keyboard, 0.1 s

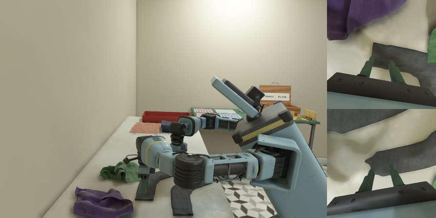R 88 551 1246, 1 100 0, -85 1 -52, 42. L -70 551 981, 0 100 -1, 7 1 100, 42. Base. Camera 597, 0 19 98, 100 -3 0

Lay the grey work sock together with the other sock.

R> f8 s1 L> f8
